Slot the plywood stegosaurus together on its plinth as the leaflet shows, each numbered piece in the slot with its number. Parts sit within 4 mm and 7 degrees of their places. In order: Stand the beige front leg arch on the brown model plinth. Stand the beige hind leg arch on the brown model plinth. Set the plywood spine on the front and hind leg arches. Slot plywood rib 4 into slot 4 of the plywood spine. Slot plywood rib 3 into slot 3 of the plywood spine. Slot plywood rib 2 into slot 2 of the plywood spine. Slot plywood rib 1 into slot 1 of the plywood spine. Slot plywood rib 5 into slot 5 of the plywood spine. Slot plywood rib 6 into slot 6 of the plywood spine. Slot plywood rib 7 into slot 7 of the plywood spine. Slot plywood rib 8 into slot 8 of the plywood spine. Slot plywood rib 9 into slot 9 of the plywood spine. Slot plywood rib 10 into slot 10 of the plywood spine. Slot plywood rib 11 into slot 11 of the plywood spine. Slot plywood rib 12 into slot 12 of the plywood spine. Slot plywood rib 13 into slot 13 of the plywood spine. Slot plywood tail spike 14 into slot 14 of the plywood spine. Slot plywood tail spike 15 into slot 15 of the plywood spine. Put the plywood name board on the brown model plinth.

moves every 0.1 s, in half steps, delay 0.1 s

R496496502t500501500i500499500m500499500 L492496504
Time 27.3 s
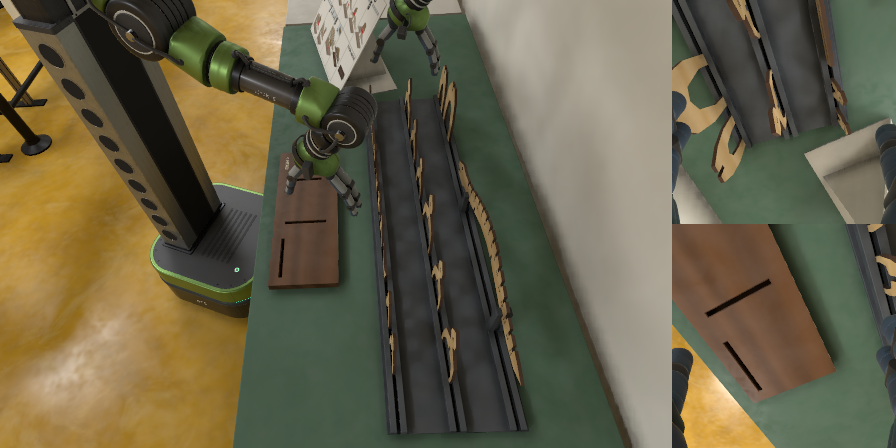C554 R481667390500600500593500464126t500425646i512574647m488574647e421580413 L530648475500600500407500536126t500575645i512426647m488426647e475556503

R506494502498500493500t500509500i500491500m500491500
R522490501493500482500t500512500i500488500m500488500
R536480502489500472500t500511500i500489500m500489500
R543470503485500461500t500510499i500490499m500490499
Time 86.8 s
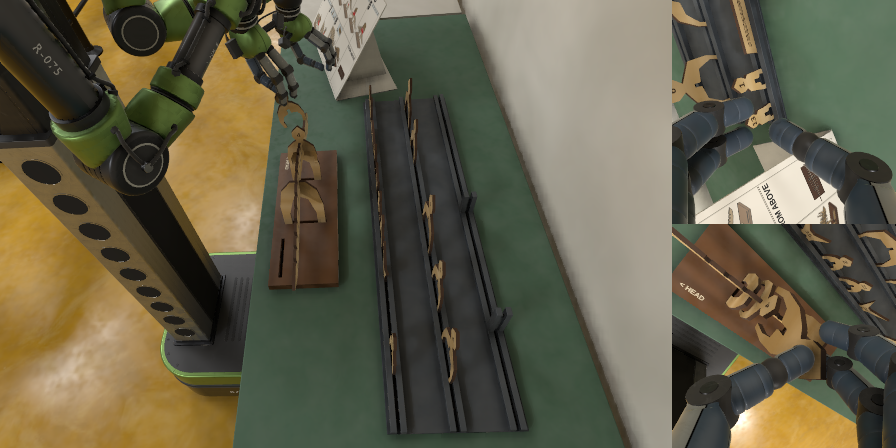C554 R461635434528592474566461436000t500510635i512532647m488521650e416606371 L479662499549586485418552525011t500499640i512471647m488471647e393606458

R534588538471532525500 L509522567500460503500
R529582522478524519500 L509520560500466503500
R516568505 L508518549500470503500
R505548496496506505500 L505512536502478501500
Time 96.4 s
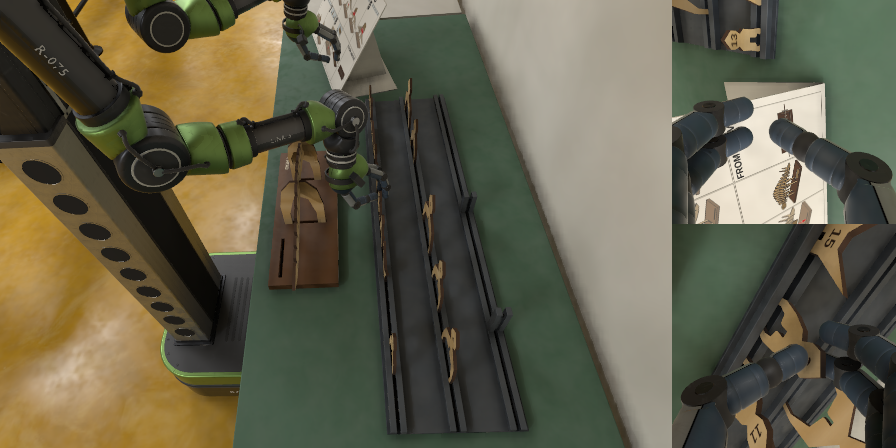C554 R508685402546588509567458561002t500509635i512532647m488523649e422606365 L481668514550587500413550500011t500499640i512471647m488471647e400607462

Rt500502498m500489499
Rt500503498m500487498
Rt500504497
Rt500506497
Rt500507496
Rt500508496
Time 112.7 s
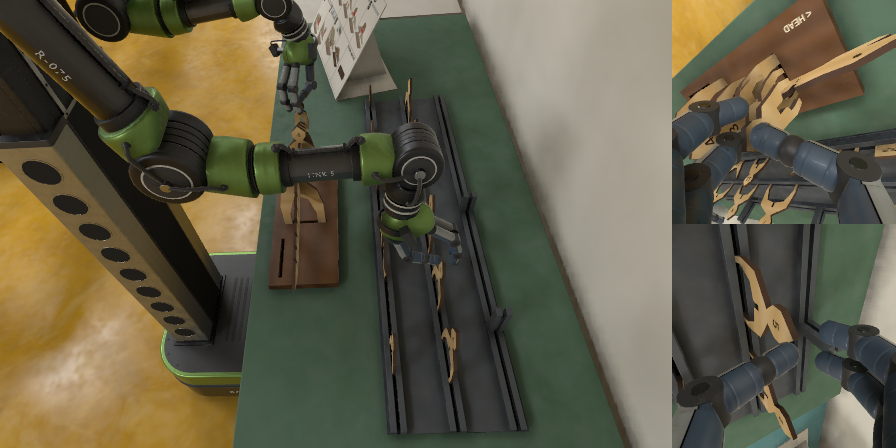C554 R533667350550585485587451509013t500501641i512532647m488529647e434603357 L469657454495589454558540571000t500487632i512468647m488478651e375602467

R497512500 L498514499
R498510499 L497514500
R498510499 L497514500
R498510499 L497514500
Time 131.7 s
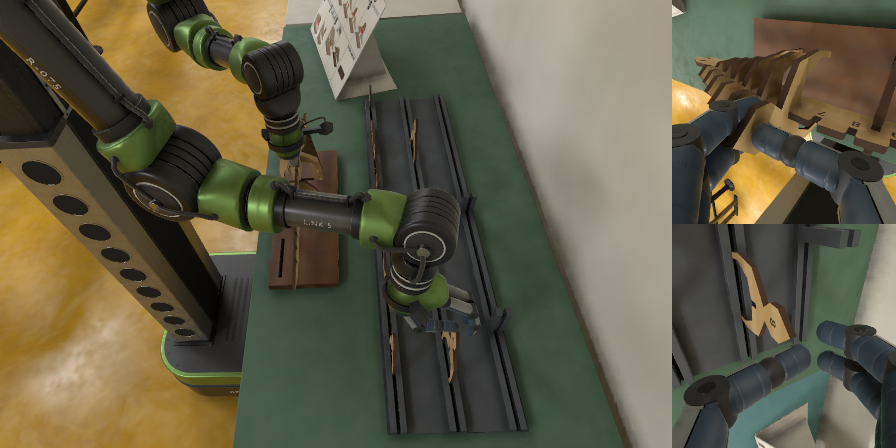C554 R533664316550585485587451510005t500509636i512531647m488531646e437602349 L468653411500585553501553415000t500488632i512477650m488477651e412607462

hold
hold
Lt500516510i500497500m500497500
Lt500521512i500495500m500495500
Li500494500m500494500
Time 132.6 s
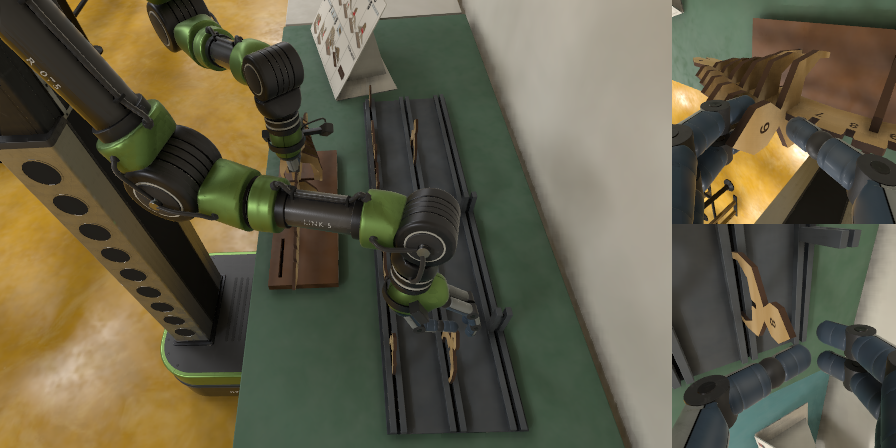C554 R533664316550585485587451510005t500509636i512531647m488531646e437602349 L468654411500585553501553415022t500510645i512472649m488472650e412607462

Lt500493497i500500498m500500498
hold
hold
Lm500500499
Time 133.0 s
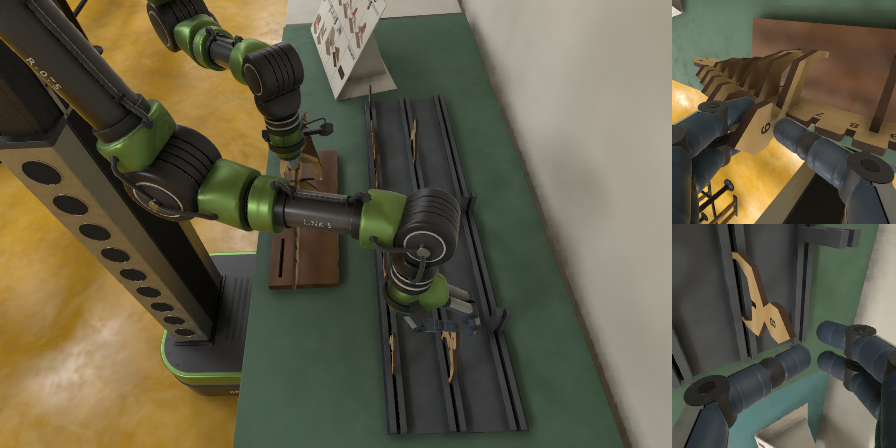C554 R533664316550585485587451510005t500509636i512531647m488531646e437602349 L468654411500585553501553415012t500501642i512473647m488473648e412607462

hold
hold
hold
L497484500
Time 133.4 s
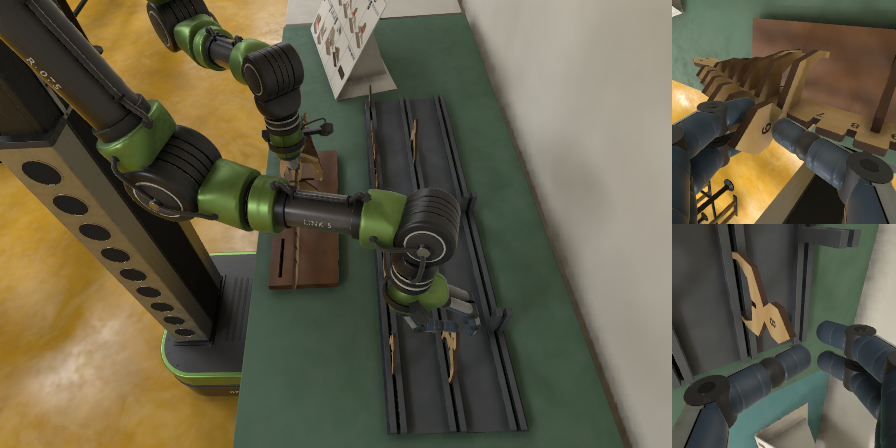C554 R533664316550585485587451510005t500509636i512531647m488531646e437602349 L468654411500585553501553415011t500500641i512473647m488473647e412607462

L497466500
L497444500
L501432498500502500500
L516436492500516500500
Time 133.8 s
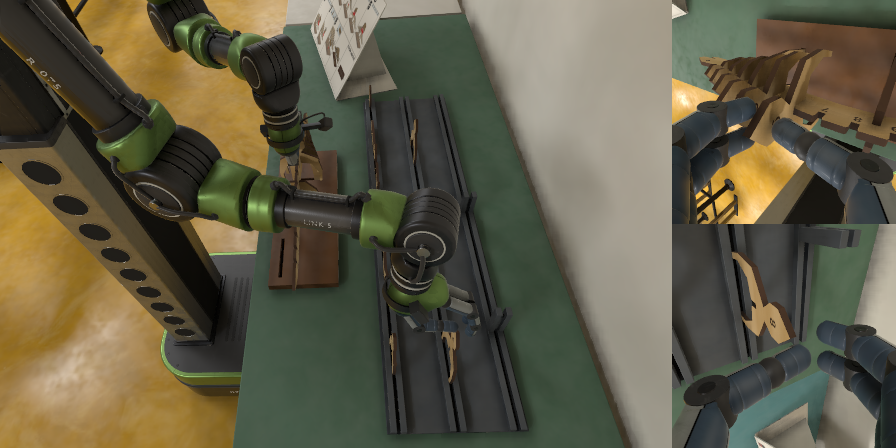C554 R533664316550585485587451510005t500509636i512531647m488531646e437602349 L468650411500585553501553415011t500500641i512473647m488473647e412607461

L537450485500532500500
L558470477500550503500
L576486470500562503500
L591500466500570503500
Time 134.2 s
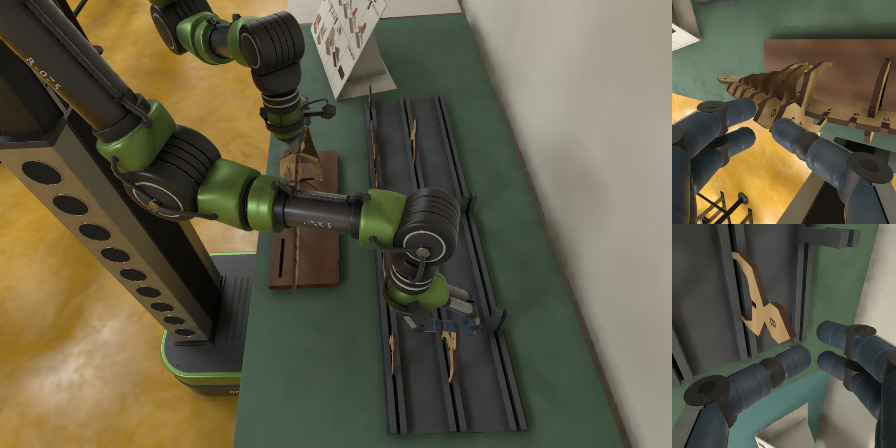C554 R533664316550585485587451510005t500509636i512531647m488531646e437602349 L473641408508585552488552416011t500500641i512473647m488473647e416606457

L600508461499574502500
L607516459497574500500
L611520457497574500500
L614524459497574500500
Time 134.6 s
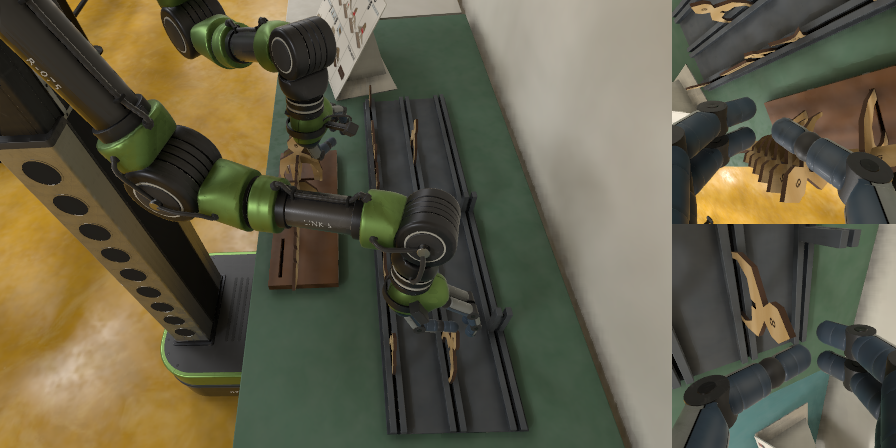C554 R533664316550585485587451510005t500509636i512531647m488531646e437602349 L493642401528586543451552430011t500500641i512473647m488473647e426603448

L614528459497576500500
L613530461497576500500
L609532460499576502500
L604534463497576500500
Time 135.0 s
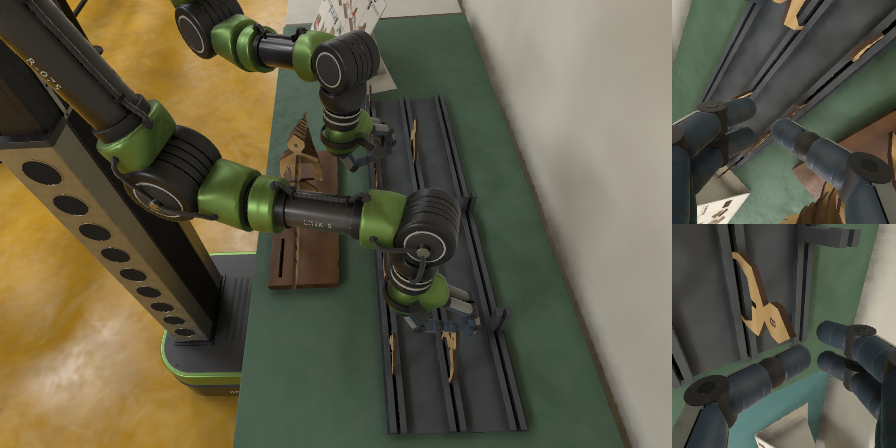C554 R533664316550585485587451510005t500509636i512531647m488531646e437602349 L510647395542586529428551452011t500500641i512473647m488473647e434600443

L595536467497574500500
L582538472498566499500
L567538478498556499500
L542542484500538500500
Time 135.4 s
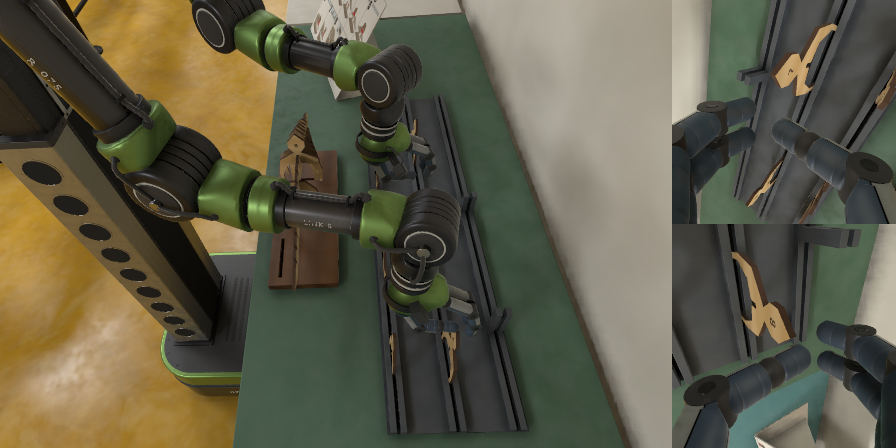C554 R533664316550585485587451510005t500509636i512531647m488531646e437602349 L527653388549587509415550485011t500500641i512473647m488473647e445594438

L519540495
L506530499
L499514502
hold
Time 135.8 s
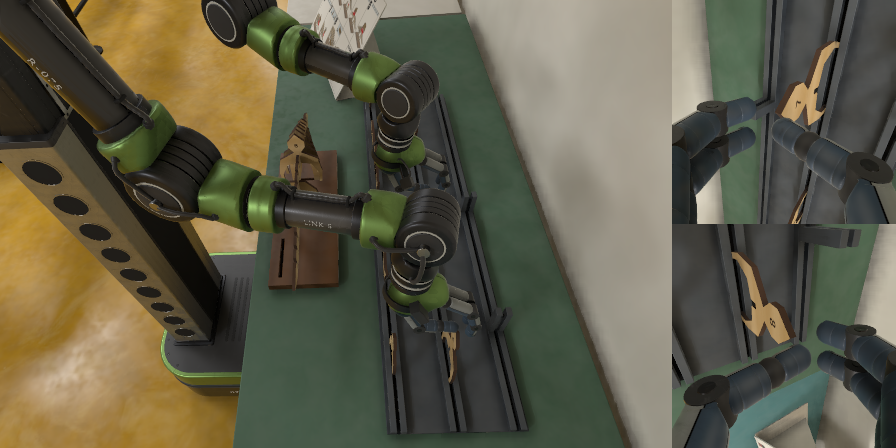C554 R534664316550585485587451510005t500509636i512531647m488531646e437602349 L533660386550587501413550499011t500500641i512473647m488473647e450591436

hold
hold
hold
L502506501497500500500
L504516501
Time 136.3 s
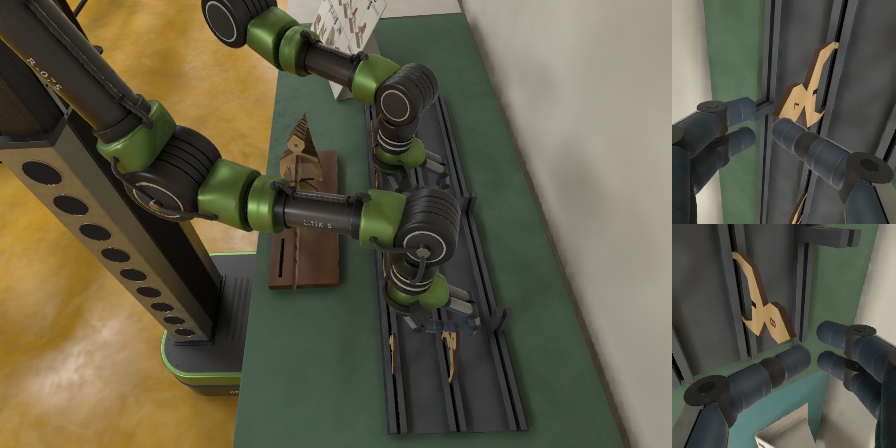C554 R533664316550585485587451510005t500509636i512531647m488531646e437602349 L533660386550587501413550499011t500500641i512473647m488473647e450591436

L504536501
L502554501
L498558503
L496552502
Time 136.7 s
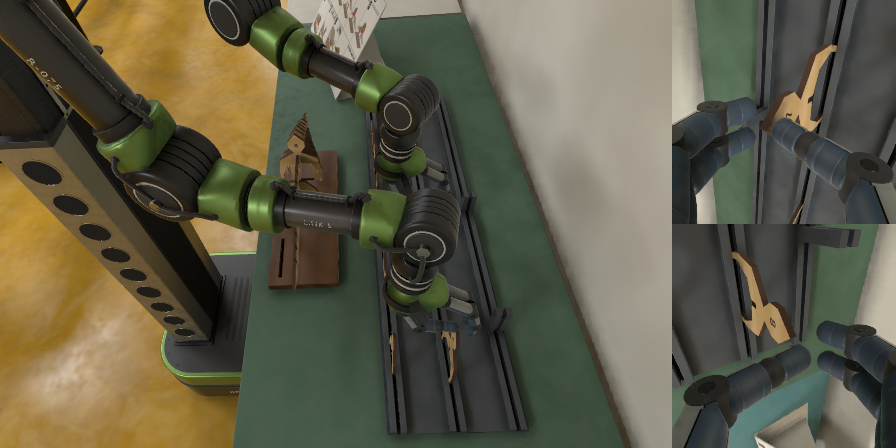C554 R533664316550585485587451510005t500509636i512531647m488531646e437602349 L533667386550587500413550499011t500500641i512473647m488473647e452590435

L496534502
hold
hold
hold
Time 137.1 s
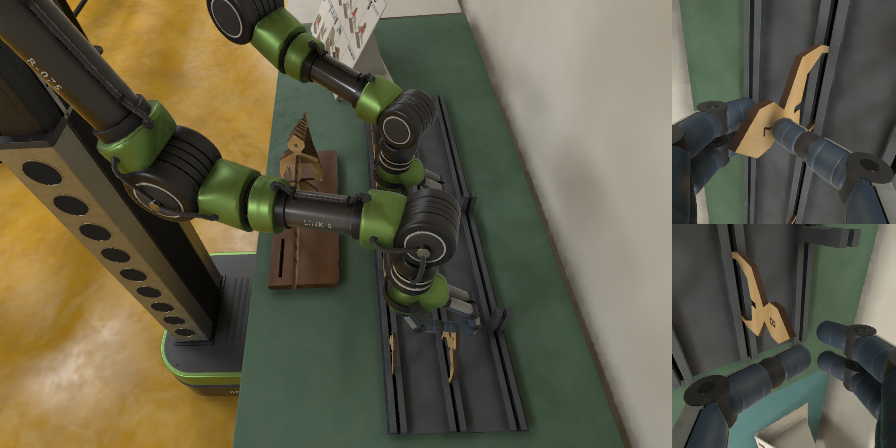C554 R533664316550585485587451510005t500509636i512531647m488531646e437602349 L533673386550587500413550499011t500500641i512473647m488473647e454588434

hold
Lt500489493i500507502m500507502
hold
Li500508502m500507502
Lt500494495i500510500m500510500
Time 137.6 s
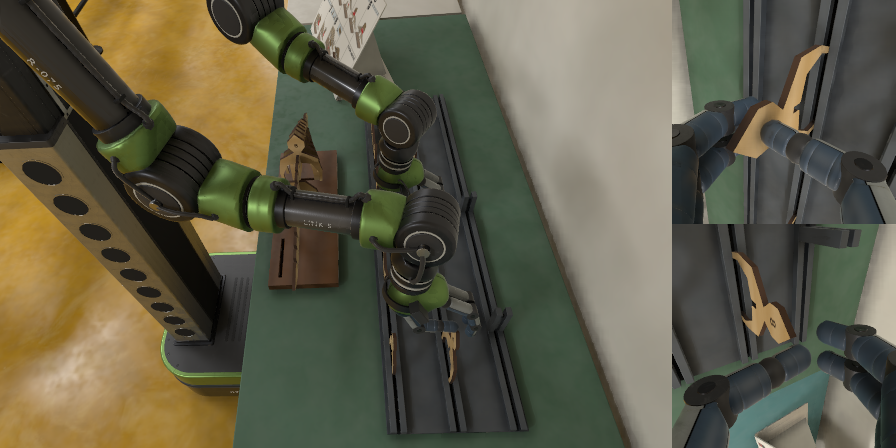C554 R533664316550585485587451510005t500509636i512531647m488531646e437602349 L533673386550587500413550499000t500492636i512476649m488476649e454588434

Lt500493494i500512499m500511499
Lt500492493i500512498m500511499
Lt500490491m500510498
Lt500490491
Lt500489492
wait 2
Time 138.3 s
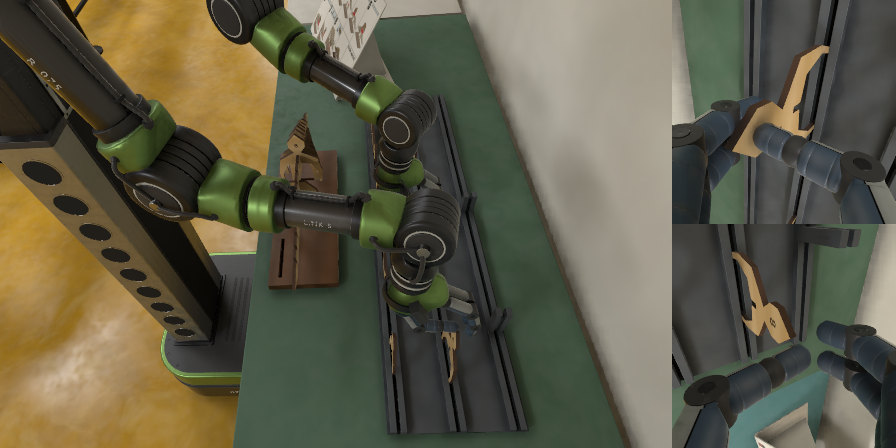C554 R533664316550585485587451510005t500509636i512531647m488531646e437602349 L533673386550587500413550499000t500489632i512477651m488477651e454588434

L499484502
L499468502
L499448502
L493434502500498500500
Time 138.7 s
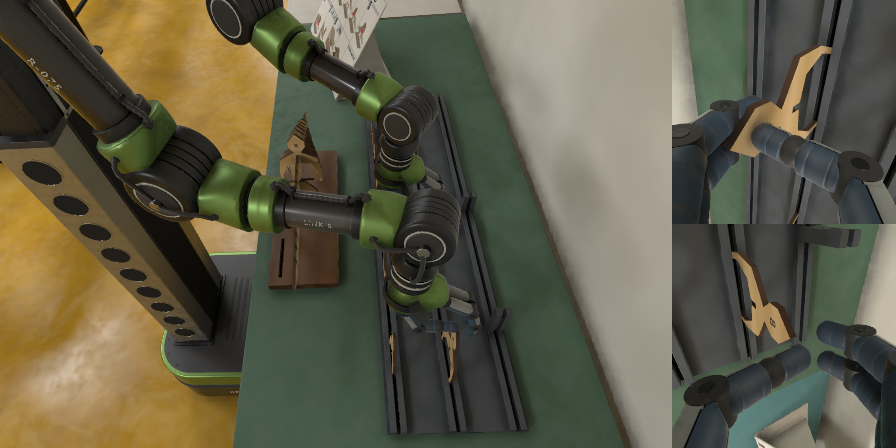C554 R533664316550585485587451510005t500509636i512531647m488531646e437602349 L533670386550587500413550499000t500488632i512477651m488477651e453589434

L476422505497488500500
L455414506494474501500
L430410509492456504500
L412406510491444506500
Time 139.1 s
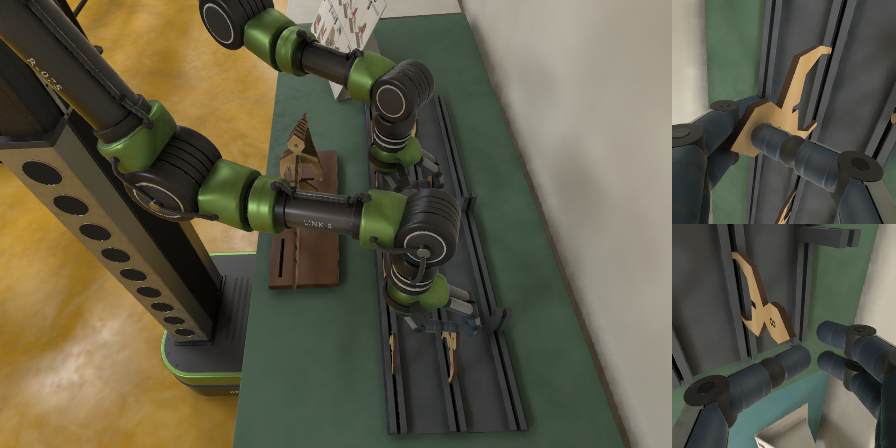C554 R534664316550585485587451510005t500509636i512531647m488531646e437602349 L528655386549587504414549487000t500488632i512477651m488477651e446594438

L397406512490436507500
L386406514490432507500
L379408516490428507500
L375412518490426507500
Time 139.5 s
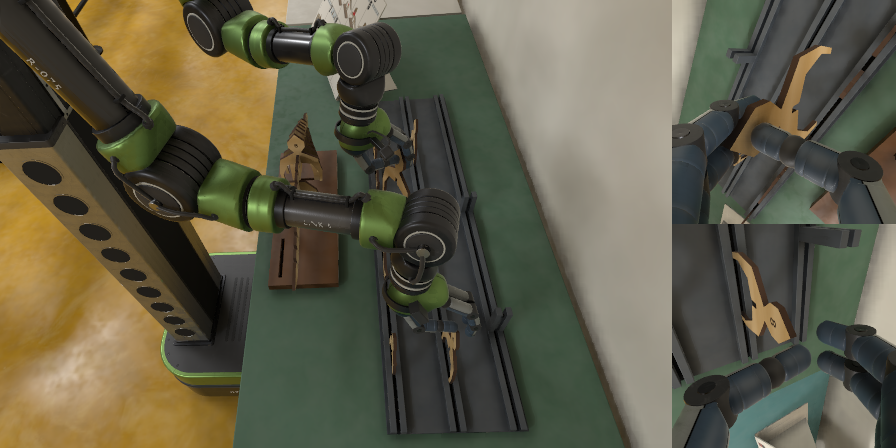C554 R533664316550585485587451510005t500509636i512531647m488531646e437602349 L513642388543589514421545458000t500488632i512477651m488477651e438598442

L376418521491424508500
L377426522493424510500
L381436525497424510500
L387450527502426511500
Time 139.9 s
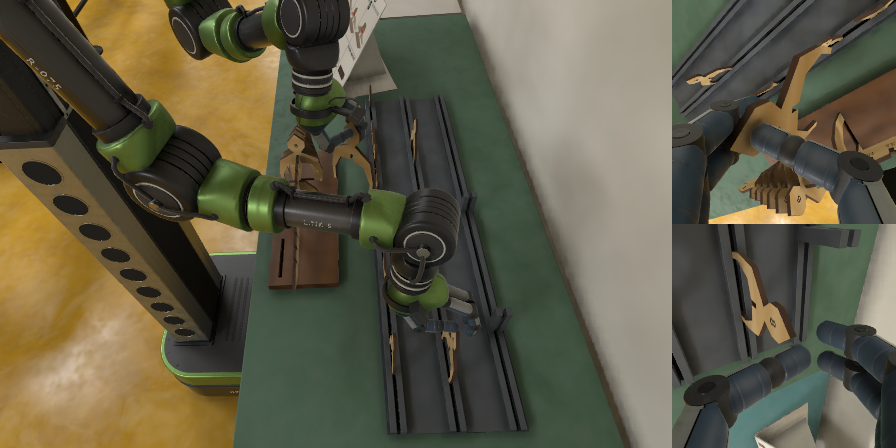C554 R533664316550585485587451510005t500509636i512531647m488531646e437602349 L493629391531592525445539427000t500488632i512477651m488476651e429602446

L397472530507428510500
L407498532511432508500
L425528536515438507500
L441556538516446505500
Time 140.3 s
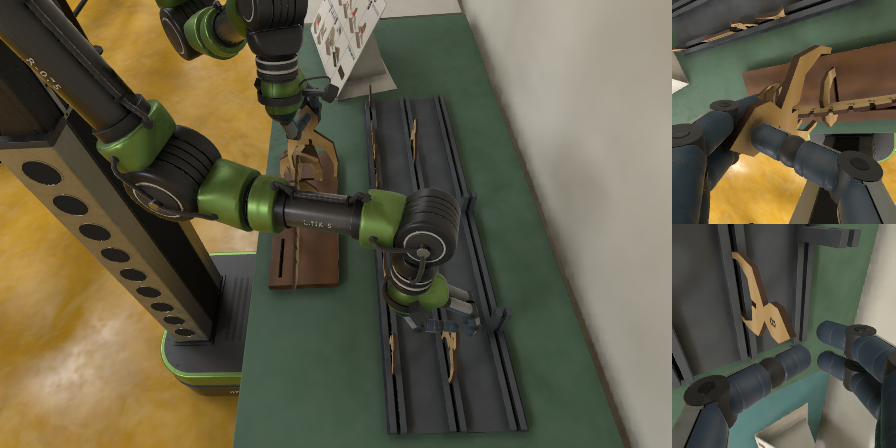C554 R533664316550585485587451510005t500509636i512531647m488531646e437602349 L476625396513591538475540412000t500488632i512477651m488476651e423604449

L458576536518456503500
L469586534517464501500
L482578527
L489564517
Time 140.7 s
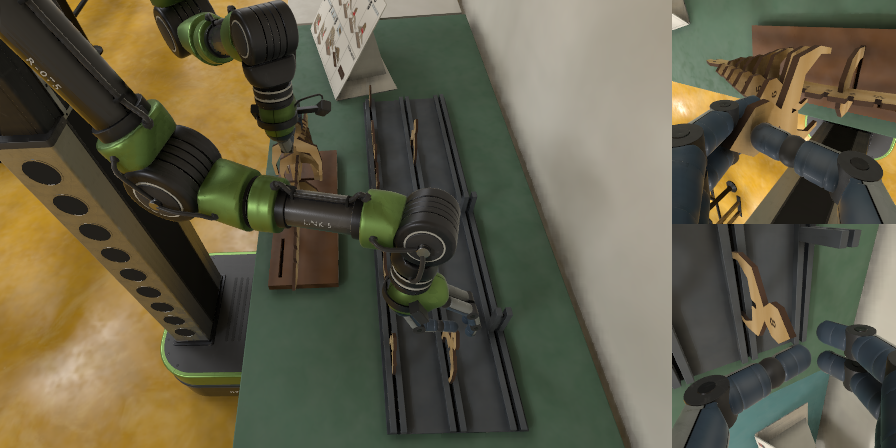C554 R533664316550585485587451510005t500509636i512531647m488531646e437602349 L469637402500587549497549413000t500488632i512477651m488476651e418606454

L496538509501496498500
hold
L498506503500500500500
hold
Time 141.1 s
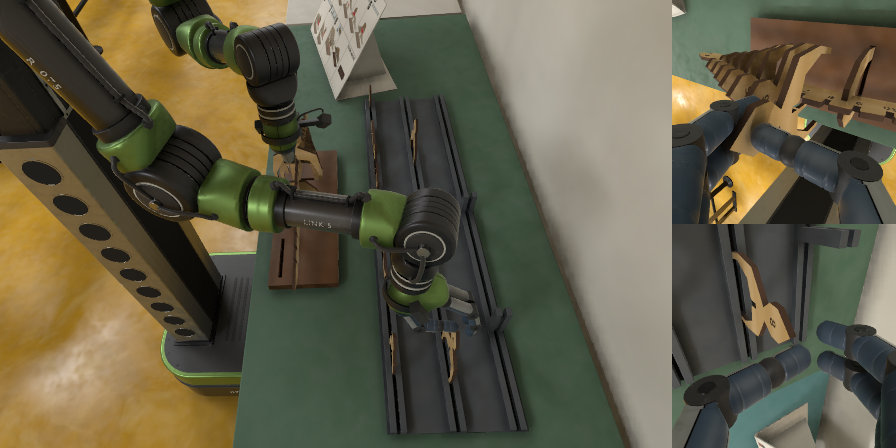C554 R533664316550585485587451510005t500509636i512531647m488531646e437602349 L468643403499586550500550414000t500488632i512477651m488476651e416606456

hold
L499498502
R497500500 L499500502
R497504500501500498500 L499504504501500498500
R496508499 L498510506502498497500
R496510499 L497512508
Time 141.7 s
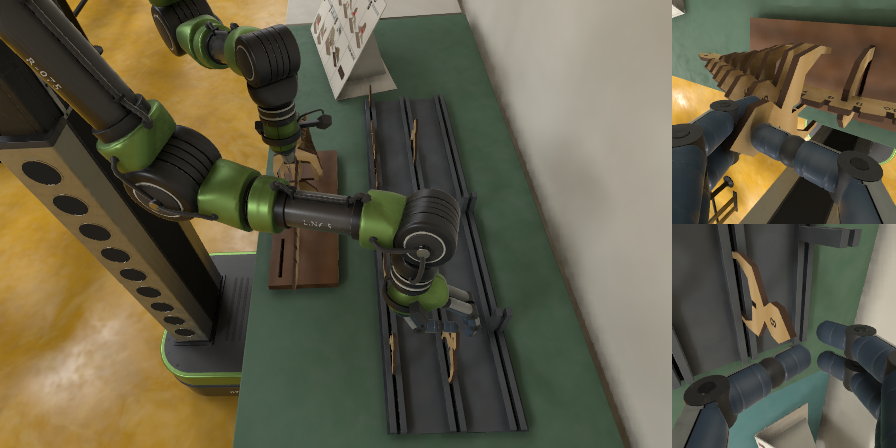C554 R533664316550585485586451510005t500509636i512531647m488531646e437602348 L468644403499586551500551414000t500488632i512477651m488476651e416606456

R496512502 L498512506502500497500
R496514502 L498510503501500498500
R498514503 L498510503
R499512502 L498510503
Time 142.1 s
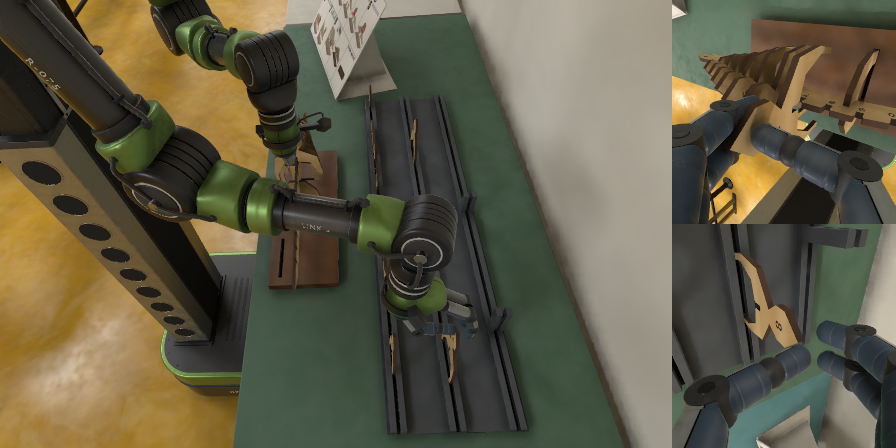C554 R533666316550585486586451510005t500509636i512531647m488531646e437602348 L468646404500586552501552414000t500488632i512477651m488476651e415606457

R499512502 L498512503
R499512502 L499512502
R497512500 L499510502
R499512502 L499510502
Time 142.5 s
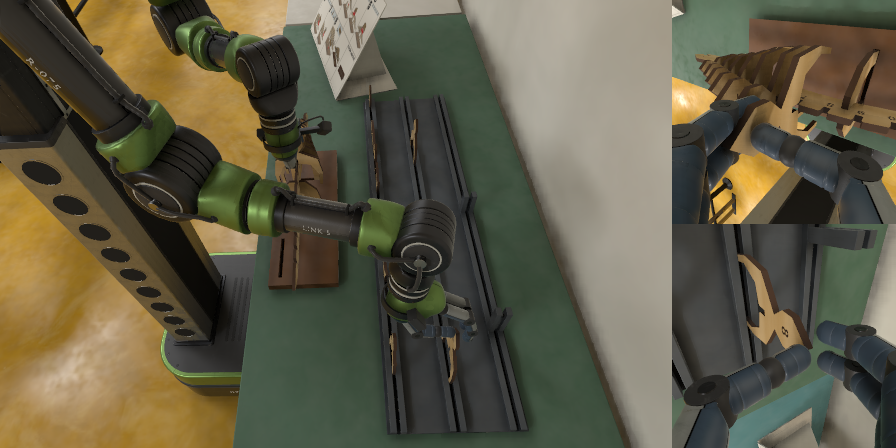C554 R533669316550585486586451510005t500509636i512531647m488531646e437602348 L468648404500585552501552415000t500488632i512477651m488476651e415607457

R497514500 L497510500
R498514503 L496510502
R498512503 L496510502
R499512502 L498510503
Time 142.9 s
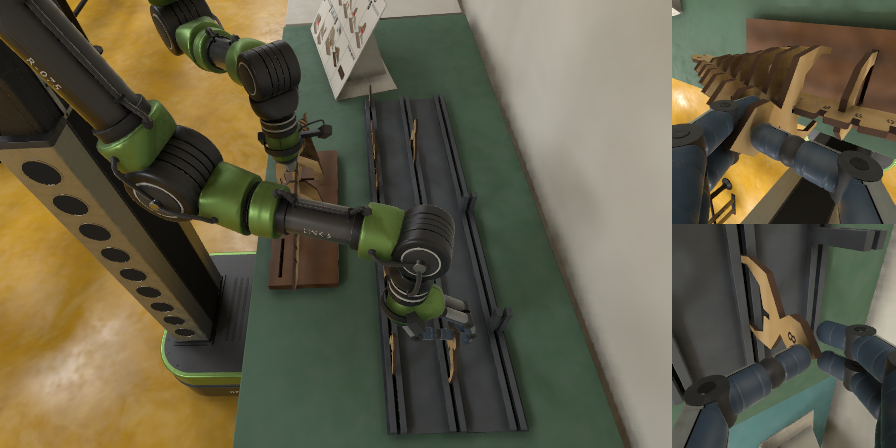C554 R533671316550585486586451510005t500509636i512531647m488531646e438602348 L468650404500585552501552415000t500488632i512477651m488476651e415607457

R499512502 L499510502
R497514500 L499510502
R496512502 L499510502
R496510502 L499508502
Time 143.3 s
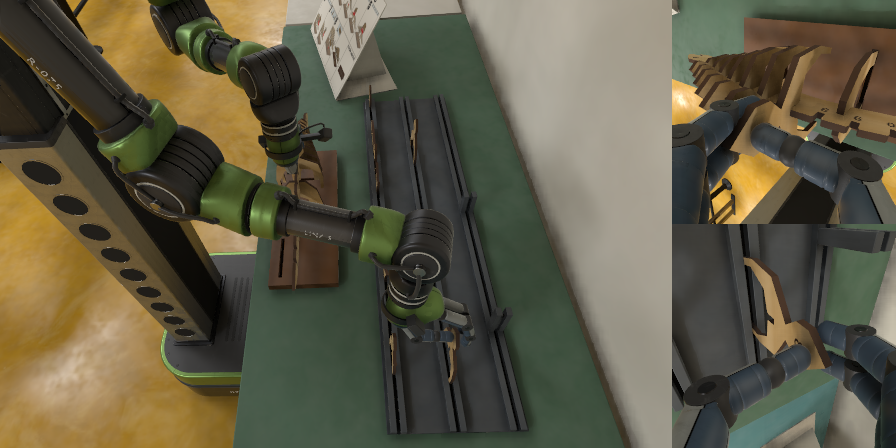C554 R533674316550585486586450510005t500509636i512531647m488531646e438602348 L468652404500585552501552415000t500488632i512477651m488476651e415607457

hold
hold
R499498502
hold
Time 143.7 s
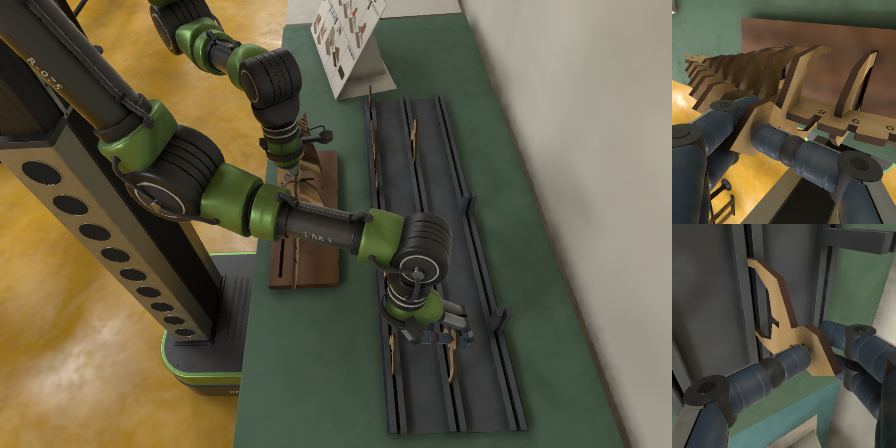C554 R533675316550585486586450510005t500509636i512531647m488531646e438602348 L468653404500586552501552415000t500488632i512477651m488476651e415607458

hold
Lt500512508i500497500m500497500
Lt500521512i500496500m500496500
Li500494500m500494500
Lt500520509i500496499m500496499
Lt500502502i500499498m500499498
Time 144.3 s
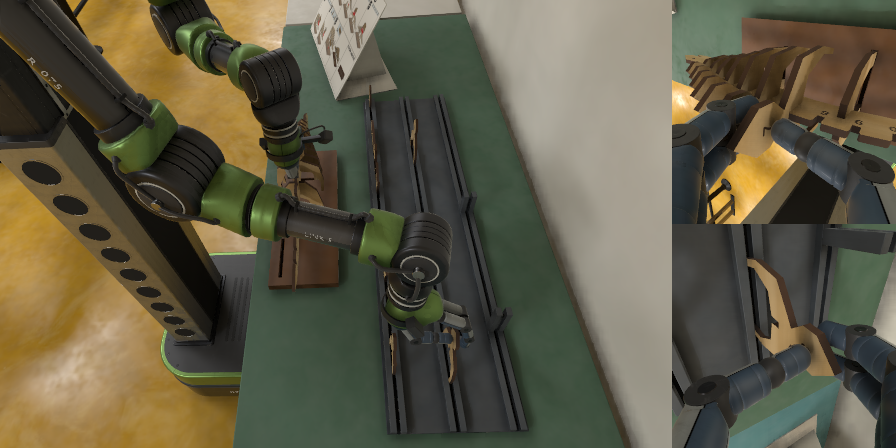C554 R533675316550585486586450510005t500509636i512531647m488531646e438602348 L468653404500585552501552415013t500504642i512474651m488473651e415607458

Lt500494498i500499498m500499498
Lt500490496i500499498m500500498
Lt500493497i500500498m500500498
Lt500496498i500500498
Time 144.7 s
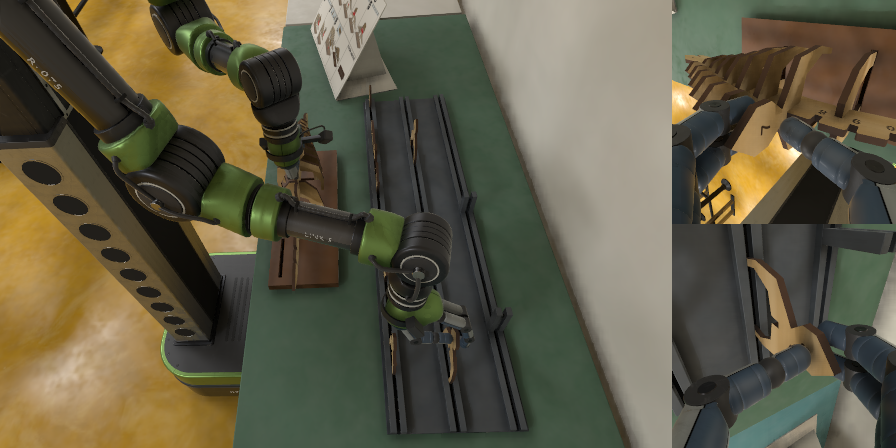C554 R533675316550585486586450510005t500509636i512531647m488531646e438602348 L468653404500585552501552415015t500504643i512472649m488472649e415607458

hold
hold
hold
Rt500504496i500491501m500492502
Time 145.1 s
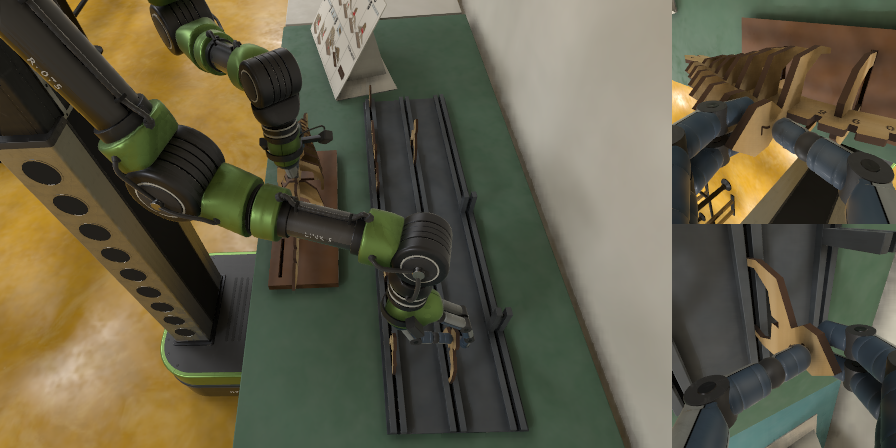C554 R533675316550585486586450510005t500509636i512531647m488531646e438602348 L468653404500585552501552415011t500500641i512472647m488472647e415607458

Rt500503497i500493502m500493502
Rt500502498i500492501m500493502
Ri500492501m500492501
Ri500491500m500492501
